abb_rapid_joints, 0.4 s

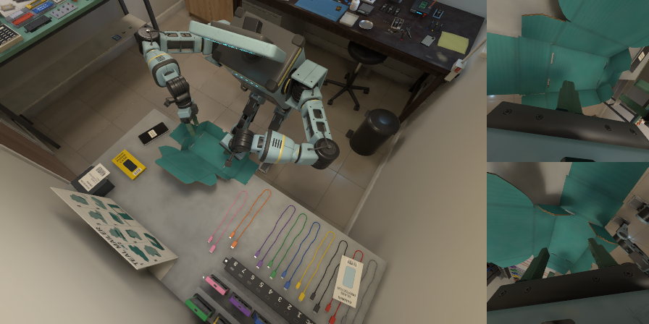R joints 141 36 -97 112 -77 67 -52, 489 -63 971, 15 34 -93, -76 -55 -33, 75. L joints 123 48 -81 112 -76 74 -113, 488 127 945, 4 -45 -89, 6 -89 45, 0. Torso joints 340. Base. Camera 840 504 1883, -34 -27 -90, -61 79 -1
T_ROB_R: MoveAbsJ [140.9,35.9,-97.0,111.6,-77.4,66.7,-52.5], vmax, fine, tool0;
T_ROB_R: g_MoveTo 75.4;
T_ROB_L: MoveAbsJ [123.0,48.0,-81.4,111.6,-75.6,73.5,-113.1], vmax, fine, tool0;
T_ROB_L: g_MoveTo 0.0;
Set_torso [340.5];
Set_base [0.0,0.0,0.0];

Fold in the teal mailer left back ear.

T_ROB_R: MoveAbsJ [143.1,25.0,-99.3,104.2,-75.0,72.9,-35.6], vmax, fine, tool0;
T_ROB_L: MoveAbsJ [114.0,58.4,-76.5,103.4,-67.3,70.5,-135.0], vmax, fine, tool0;
